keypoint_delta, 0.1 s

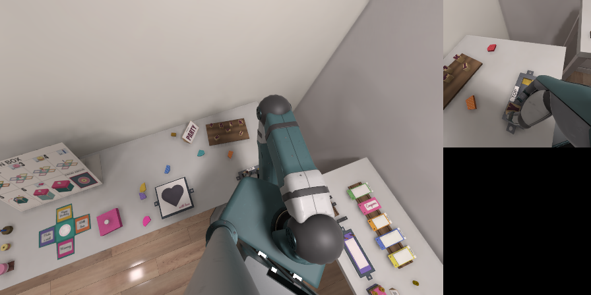R 140 922 209, -66 64 39, 75 56 35, 6, tips 15 32 124, 15 63 125, 7 44 63. Base. Head 31 69. Camera 984, 0 93 36, 100 0 0

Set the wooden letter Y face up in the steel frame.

R501505499506504504496496499t501510497i502490497m500500500 B500500500
